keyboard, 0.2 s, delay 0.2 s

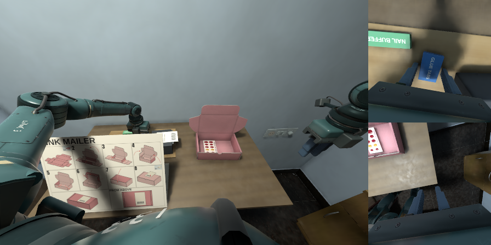R 400 327 235, -1 100 0, 100 1 7, 29. L -248 550 494, 0 100 0, 100 0 -7, 58. Base. Camera 570, 0 65 76, 100 0 0

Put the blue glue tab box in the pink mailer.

L> x8
